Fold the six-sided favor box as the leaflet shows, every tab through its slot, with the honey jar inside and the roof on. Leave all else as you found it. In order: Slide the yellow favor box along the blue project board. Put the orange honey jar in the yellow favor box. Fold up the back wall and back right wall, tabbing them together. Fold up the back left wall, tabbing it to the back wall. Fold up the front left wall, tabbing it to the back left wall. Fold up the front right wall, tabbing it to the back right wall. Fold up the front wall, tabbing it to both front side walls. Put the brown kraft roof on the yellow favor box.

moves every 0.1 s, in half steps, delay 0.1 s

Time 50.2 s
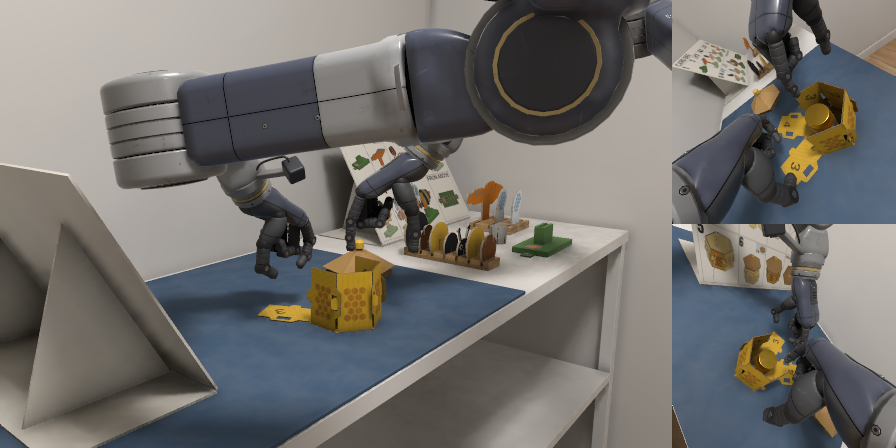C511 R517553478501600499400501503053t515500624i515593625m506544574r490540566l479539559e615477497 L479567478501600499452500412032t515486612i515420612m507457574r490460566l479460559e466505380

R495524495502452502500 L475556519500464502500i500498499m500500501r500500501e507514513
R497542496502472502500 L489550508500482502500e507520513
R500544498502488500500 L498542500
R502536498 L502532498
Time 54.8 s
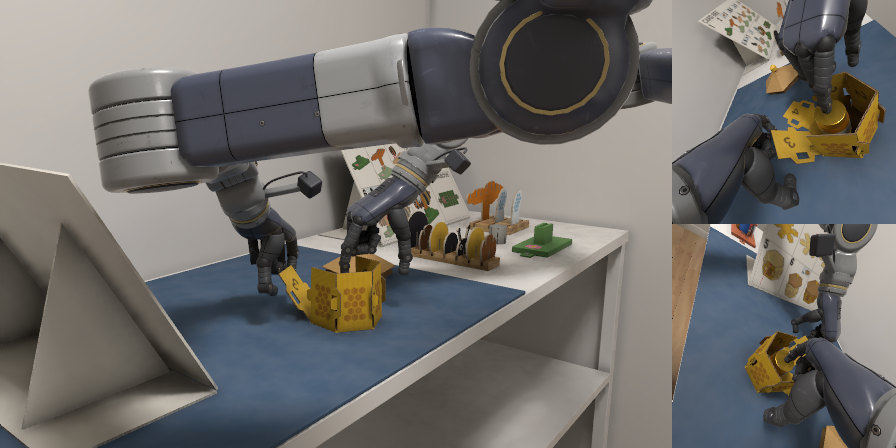C511 R515562477498600500404498473053t515500624i515593626m506544574r490540566l479539559e614491498 L482567474506600499473500404035t515487610i515419611m507456574r490459566l479461559e464503374

L536476474
L532486479
L527492484
L522496489
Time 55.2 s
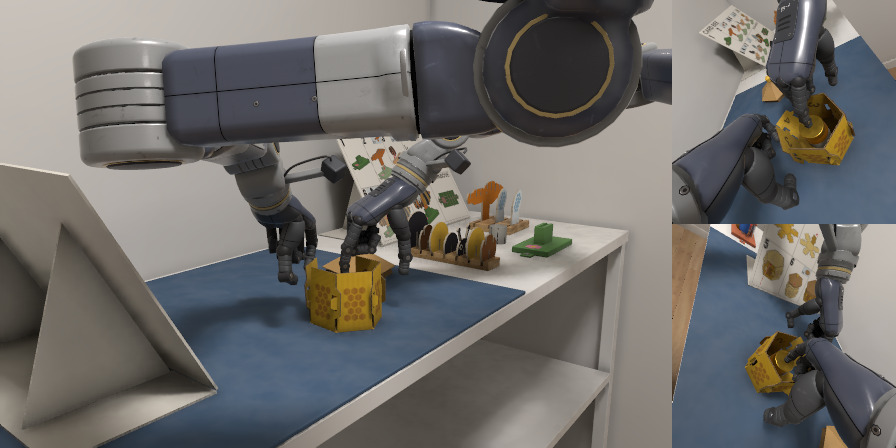C511 R515562477498600500404498473053t515500624i515593626m506544574r490540566l479539559e614491499 L489564470506600499473500404035t515487610i515419611m507456574r490459566l479461559e463499371

Ri500496500 L513498495
hold
hold
hold
R506492499t500503500i500494497 L498488500t500503505i500495508
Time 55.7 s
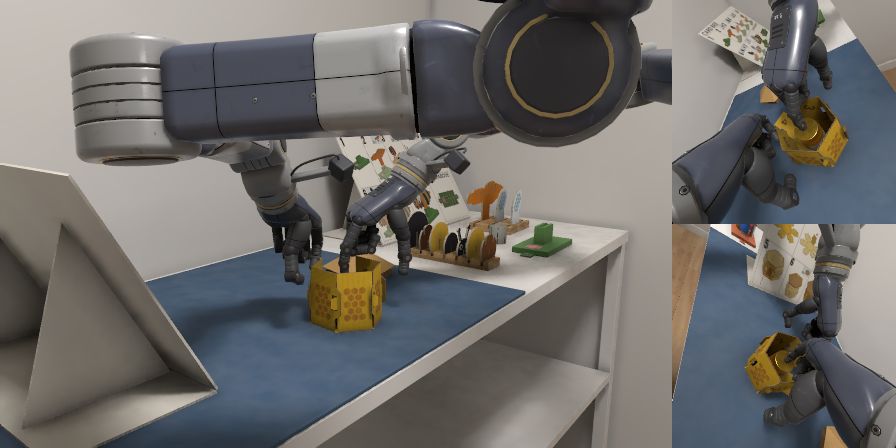C511 R514562477498600500404498473053t515500624i515593625m506544574r490540566l479539559e614492499 L490564469506600499474500404035t515487610i515419611m507456574r490459566l479461559e463499370

R508472500t501507496i501488486e502478500 L491476504500502502500t500507512i500487515
R514440507t500511488i500494492e512466500 L485468505t501511513i501489513
R524422520i500498492e531462500 L488468502501502504500i501495505
R533452552500502500500t500502494i500499496e541492502 L510468490501506504500
